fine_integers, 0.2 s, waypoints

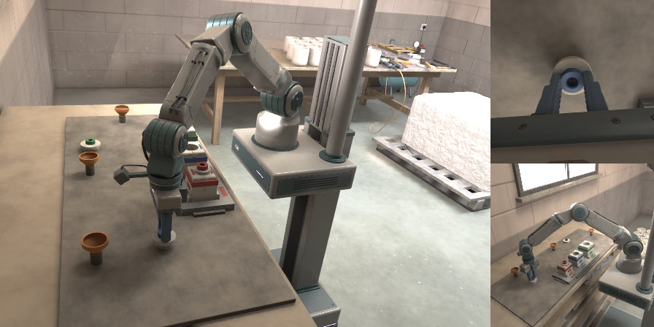R 531 403 56, 0 0 -100, -3 -100 0, 26. Base. Camera 698 1131 614, -38 -81 -45, -92 38 10
53077,40330,5585,31376,-477,-33,2598,0,0,0

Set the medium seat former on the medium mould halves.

51773,37686,9364,31382,-477,-36,1783,0,0,-4
